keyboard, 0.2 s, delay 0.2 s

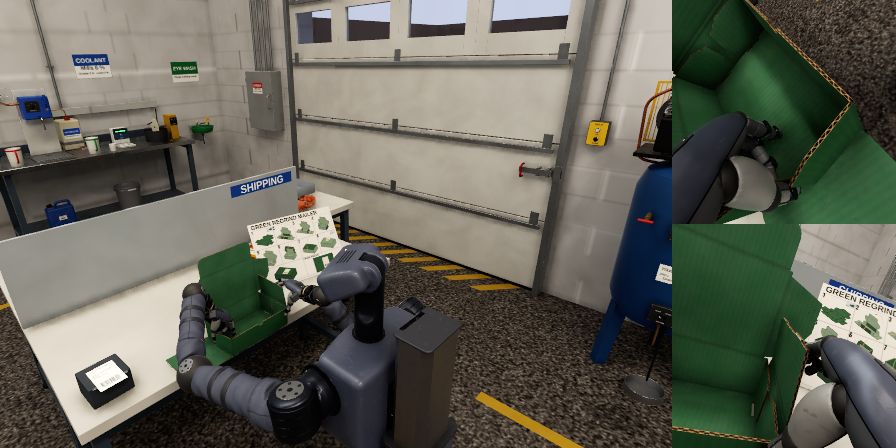R -230 845 1301, -59 77 24, -42 -55 72, 96, tips 15 -13 123, 21 104 124, 4 105 125, -13 105 121, -28 104 103. L -434 912 1166, -23 97 -8, -71 -22 -67, 25, tips 15 -36 126, 19 -106 124, 5 -46 105, -13 -107 121, -29 -105 102. Base. Camera 1739, -1 38 92, 100 2 0

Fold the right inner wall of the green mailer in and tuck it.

R> a1 s3 i3 q3 x22 thumb 0 12 3 index 0 7 0 middle 0 4 0 ring 0 2 1 L> x15
